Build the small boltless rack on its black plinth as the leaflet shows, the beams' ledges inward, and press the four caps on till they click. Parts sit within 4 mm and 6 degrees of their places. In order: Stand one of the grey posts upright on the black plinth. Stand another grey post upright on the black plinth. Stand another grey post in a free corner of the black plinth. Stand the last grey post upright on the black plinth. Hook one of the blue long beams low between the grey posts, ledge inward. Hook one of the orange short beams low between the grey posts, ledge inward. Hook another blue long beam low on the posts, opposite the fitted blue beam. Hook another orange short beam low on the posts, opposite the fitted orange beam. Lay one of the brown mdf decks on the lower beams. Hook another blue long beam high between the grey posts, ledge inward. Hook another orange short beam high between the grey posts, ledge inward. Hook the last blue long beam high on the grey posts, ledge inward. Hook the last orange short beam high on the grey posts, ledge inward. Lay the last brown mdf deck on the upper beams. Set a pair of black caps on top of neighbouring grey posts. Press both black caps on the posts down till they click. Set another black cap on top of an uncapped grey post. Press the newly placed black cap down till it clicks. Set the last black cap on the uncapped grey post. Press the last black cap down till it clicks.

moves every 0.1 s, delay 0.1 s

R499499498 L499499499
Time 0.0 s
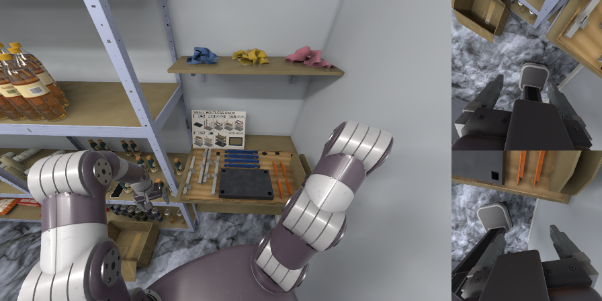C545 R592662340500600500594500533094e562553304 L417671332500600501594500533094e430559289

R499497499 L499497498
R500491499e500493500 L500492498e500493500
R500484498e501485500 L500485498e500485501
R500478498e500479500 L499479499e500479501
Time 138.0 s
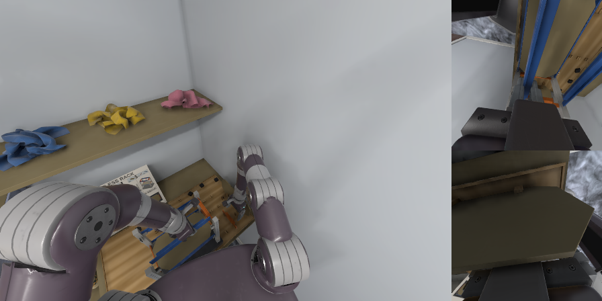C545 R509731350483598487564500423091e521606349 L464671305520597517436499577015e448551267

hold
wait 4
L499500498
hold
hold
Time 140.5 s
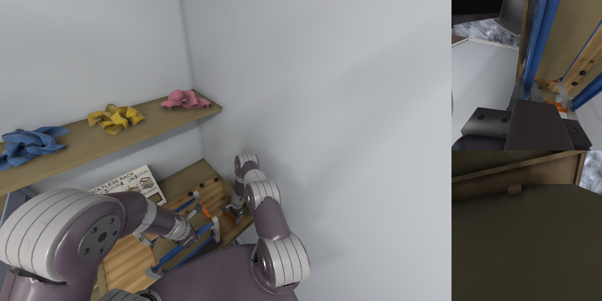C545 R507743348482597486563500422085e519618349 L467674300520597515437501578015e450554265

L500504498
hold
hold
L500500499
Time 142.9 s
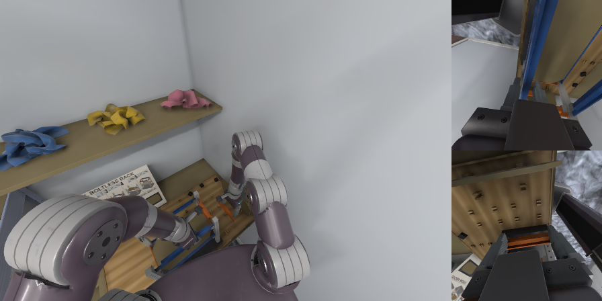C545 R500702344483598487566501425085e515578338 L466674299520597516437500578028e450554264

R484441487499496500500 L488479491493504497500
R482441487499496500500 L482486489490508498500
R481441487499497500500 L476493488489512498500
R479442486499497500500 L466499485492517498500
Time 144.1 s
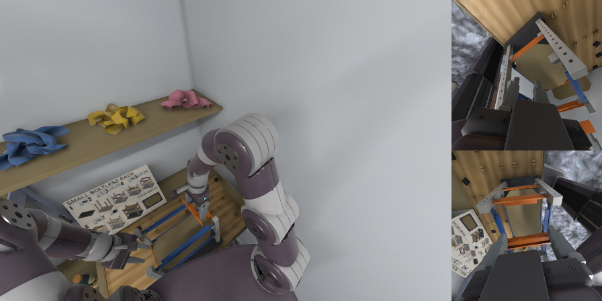C544 R461655316484598485569500428085e505546296 L416674281533593514525477594031e418556259

R450508462500504501500 L454516469515530512500
R450510462500504502500 L463515465508527509500
R451512464499503502500 L473514463499523504500
R457516468499503502500 L481512465491520499500
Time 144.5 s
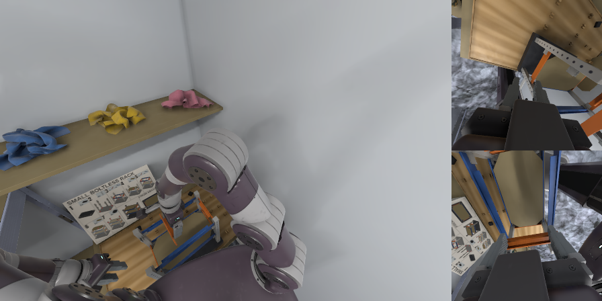C544 R440660301483598486565500424085e492552291 L399681268529595514561470573031e408562252

R464518474 L486509469486516498500
R475519482499502501500 L490506476487512499500
R486517489 L494504483490508500500
R495510494 L498502490494505501500
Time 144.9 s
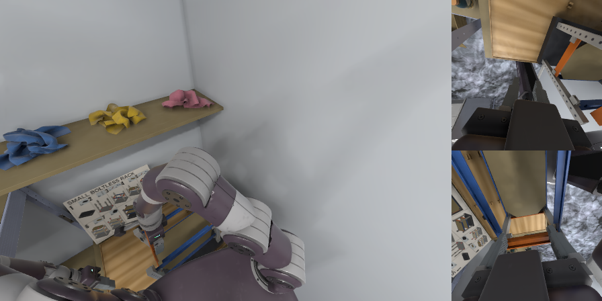C544 R429667292482597485563500422085e483559288 L395684257533594493573479565031e402565254

L501500496
hold
hold
hold
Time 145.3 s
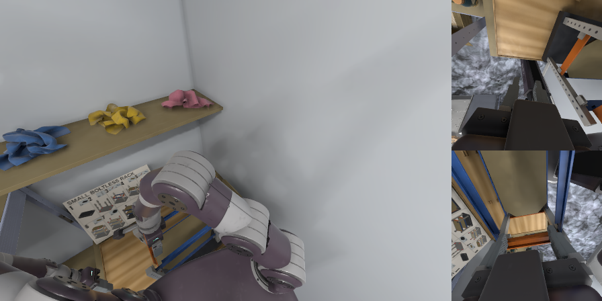C544 R428668292482597485563500422085e481559288 L394684256532594491575481564031e401566254

hold
hold
hold
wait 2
R502499500 L503499500
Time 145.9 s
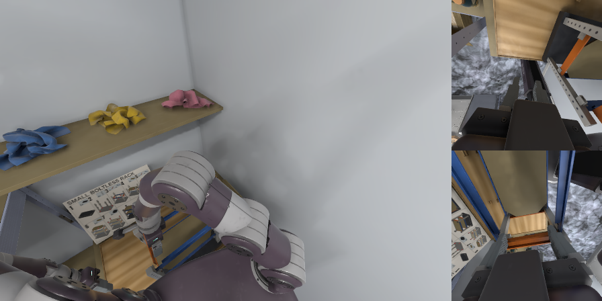C544 R428668291482597485563500422085e481559288 L394685256532594491575481564031e401566254

R503499500 L504499500
hold
hold
hold
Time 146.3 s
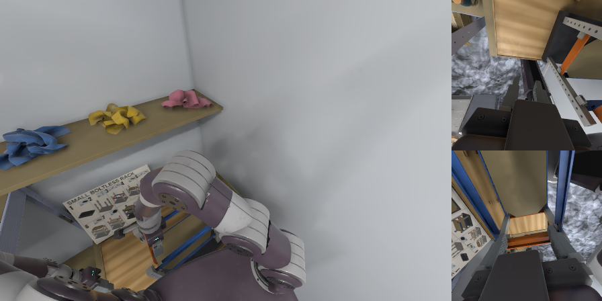C544 R429668292482597485563500422085e482559288 L395685256532594491575481564031e402566254

R500500499500503500500 L501499500
R498501499500506499500
R497502497500507499500
R496502494500506500500
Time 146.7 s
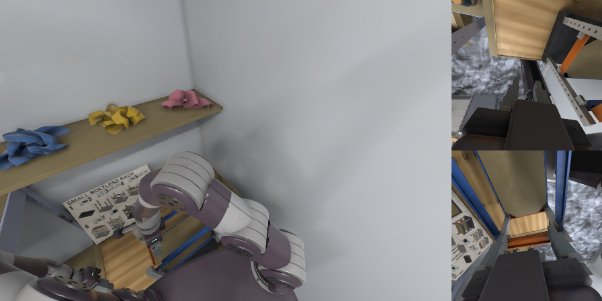C544 R428669291482597486557499418085e481560288 L395684256532594491575481564031e402566254

R497502493500504500500
R499501494500502500500
R501500495
R502499496500498501500
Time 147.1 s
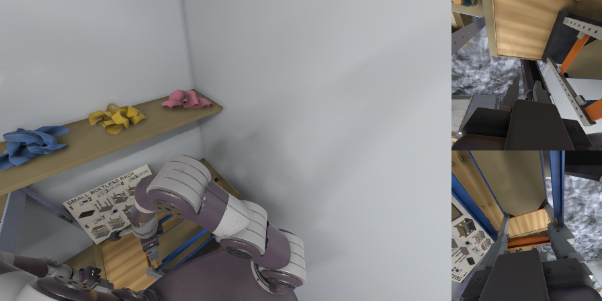C544 R426670289481597487554499416085e480560286 L395684256532594491575481564031e402566255

R500499497500495500500
R498500498500492500500
R497500499500493500500
R498500499500496500500
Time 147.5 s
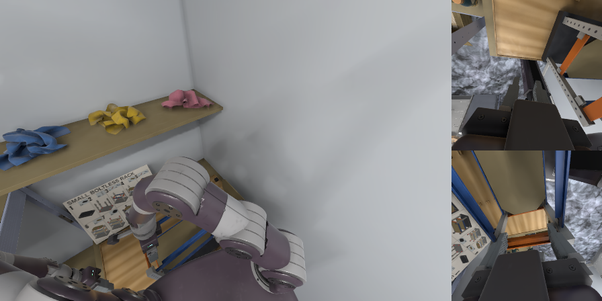C544 R425670288483597486561499421085e479561286 L395684256532594491575481564031e402566254

R499501500500498501500
R501504500
R502506500500500500500
R502506500
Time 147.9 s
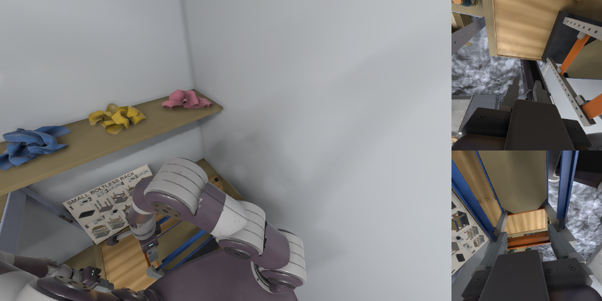C544 R425672288483597485563500422085e478563287 L395684256532594491575481564031e402566254

R501504500
hold
hold
hold
R502503499
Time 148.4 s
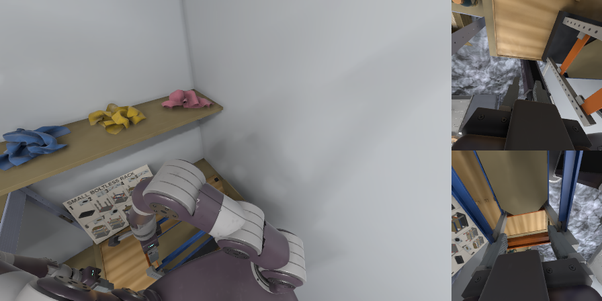C544 R425673288483597485563499422085e477563287 L395685256532594491575481564031e402566254

R502507499
R501507500
R501505500500500500510
R502503500500500500506
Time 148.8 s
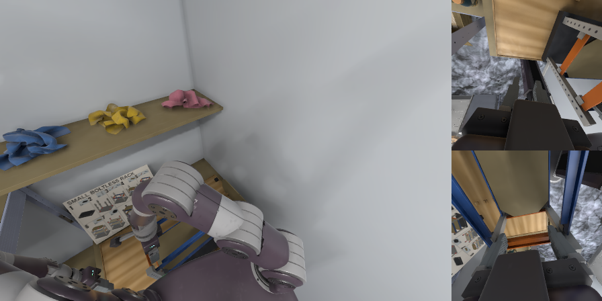C544 R425676288483597485563499422094e476565287 L395684256532594491575481564031e402566254

hold
R502499499
hold
hold
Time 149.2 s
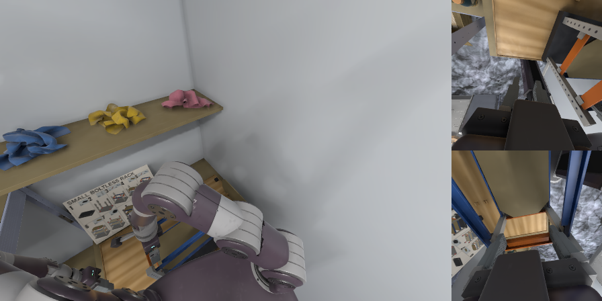C544 R425676288483597485563499422091e475565287 L395684256532594491575481564031e402566254

R502497500
R506487504
R512477509501499500490
R522474517502495500500
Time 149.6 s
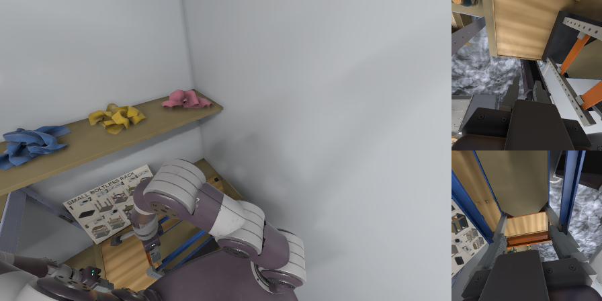C544 R427672290483597486563500422087e479562288 L395685256532594491574481564031e402566254

R531476525504491500483
R540484534505486499500
R546492540505482498489
R549497542505480498500
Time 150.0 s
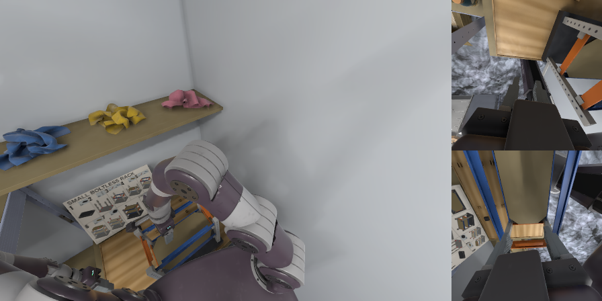C544 R442665304485598489577504436059e490554293 L395684257532594491575481564031e402566255

R550499542505479498489
R551500541505479498500
R552502539505480497489
R555503536505480497500
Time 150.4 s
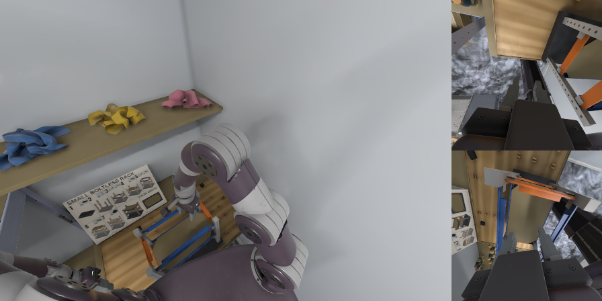C544 R462665321490599492592506462037e499551301 L395684256532594491574481564031e402566254

R556505534505480497491
R557509532505481497500
R556514531505482497500
R552524530504482497500
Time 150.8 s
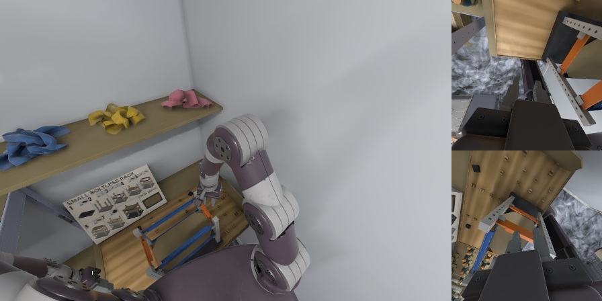C544 R485669336494600496599505489028e508552310 L395684256532594491574481564031e401566254

R548532529504482497500
R544538528503483498500
R542542527502484498500
R540543525502484498500
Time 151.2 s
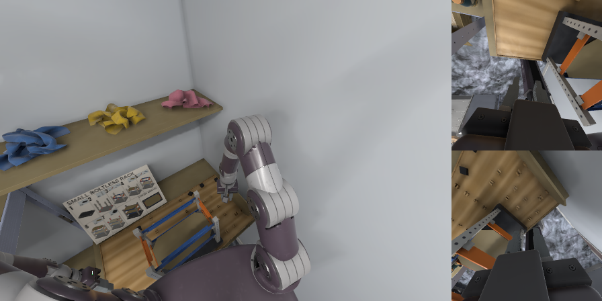C544 R503684349497600499599503514028e514562326 L395684256532594491574481564031e401566254

R537541523502484498500
R530534518502488499500
R522524511502491499500
R512512506
